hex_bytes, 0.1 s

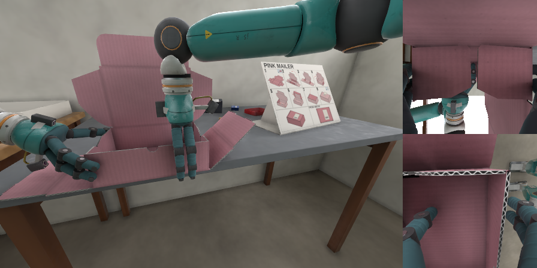R -46 174 305, 0 100 1, 25 1 -97, 105, tips 0 -59 147, 12 63 147, -12 63 147. L -220 155 305, 88 40 26, -26 -5 96, 126, tips 0 93 133, 12 -84 139, -12 -84 140. Base. Camera 202, 0 36 93, 100 0 0

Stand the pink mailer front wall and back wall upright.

8187FC7398008008004B680083B7FB8007B18018007B180180080080080080080000080080E7F08008008008007F27F6800800800
